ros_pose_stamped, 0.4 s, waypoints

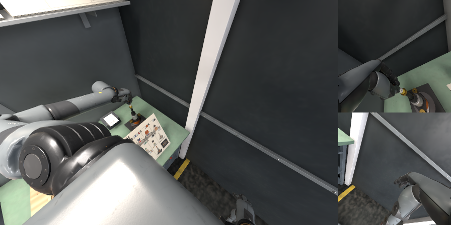R 287 -199 943, 0 1 -100, 100 0 0, 96, tips 17 -13 122, 29 106 123, 6 107 125, -18 107 121. L 346 614 1084, 4 2 -100, -97 -23 -4, 0, tips 17 -40 123, 24 -52 123, 6 -56 125, -14 -43 57. Base. Head 40 52. Camera 108 49 1654, 48 40 -78, 64 -77 0
right_pose: {position: {x: 0.2872, y: -0.1991, z: 0.9433}, orientation: {x: -0.708, y: -0.707, z: -0.004, w: 0.003}}
right_gripper: {position: 0.0960}
right_thumb: {thumb_x: 0.0168, thumb_y: -0.0128, thumb_z: 0.1219}
right_index: {index_x: 0.0291, index_y: 0.1060, index_z: 0.1235}
right_middle: {middle_x: 0.0056, middle_y: 0.1071, middle_z: 0.1246}
right_ring: {ring_x: -0.0180, ring_y: 0.1069, ring_z: 0.1211}
left_pose: {position: {x: 0.3457, y: 0.6143, z: 1.0839}, orientation: {x: -0.784, y: 0.620, z: -0.010, w: 0.018}}
left_gripper: {position: 0.0000}
left_thumb: {thumb_x: 0.0174, thumb_y: -0.0397, thumb_z: 0.1231}
left_index: {index_x: 0.0240, index_y: -0.0522, index_z: 0.1235}
left_middle: {middle_x: 0.0056, middle_y: -0.0562, middle_z: 0.1247}
left_ring: {ring_x: -0.0136, ring_y: -0.0431, ring_z: 0.0566}
base: {forward: 0.0000, left: 0.0000, turn_left: 0.000}
head: {pan: 0.698, tilt: 0.900}

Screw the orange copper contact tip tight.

right_pose: {position: {x: 0.2873, y: -0.1993, z: 0.9432}, orientation: {x: -0.708, y: -0.706, z: -0.005, w: 0.002}}
right_thumb: {thumb_x: 0.0168, thumb_y: -0.0127, thumb_z: 0.1219}
right_index: {index_x: 0.0291, index_y: 0.1059, index_z: 0.1235}
right_middle: {middle_x: 0.0056, middle_y: 0.1070, middle_z: 0.1246}
right_ring: {ring_x: -0.0180, ring_y: 0.1068, ring_z: 0.1211}
left_pose: {position: {x: 0.3442, y: 0.6155, z: 1.0847}, orientation: {x: -0.635, y: 0.772, z: -0.013, w: 0.014}}
left_thumb: {thumb_x: 0.0173, thumb_y: -0.0548, thumb_z: 0.1171}
left_index: {index_x: 0.0240, index_y: -0.0485, index_z: 0.1223}
left_middle: {middle_x: 0.0056, middle_y: -0.0459, middle_z: 0.1194}
left_ring: {ring_x: -0.0135, ring_y: -0.0428, ring_z: 0.0566}
base: {forward: -0.0001, left: 0.0001, turn_left: 0.000}
